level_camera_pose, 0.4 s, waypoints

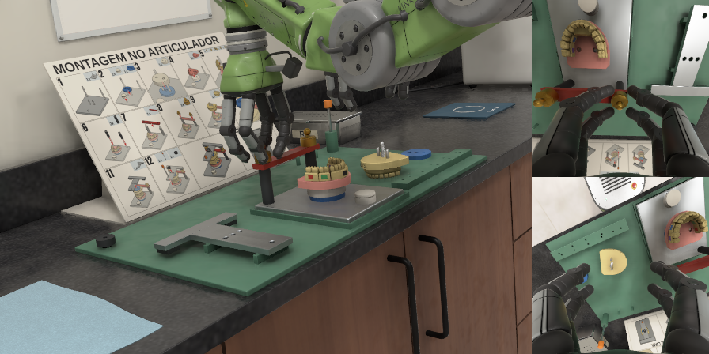R 149 180 1135, 0 100 0, -89 0 -46, 84, tips 18 -50 147, 18 50 147, -18 50 147, -18 -50 147. L -36 224 1023, 0 100 0, -66 0 -75, 17, tips 19 17 147, 18 -16 147, -18 -16 147, -18 16 146. Base. Camera 327, -3 25 97, 99 13 0
R537545534500600500411500454084t500500500i500500500m500500500r500500500 L491556506500600500434500425017t500500500i500500500m500500500r500500500 B500500500

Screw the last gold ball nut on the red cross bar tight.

L491556506500600500519499402017
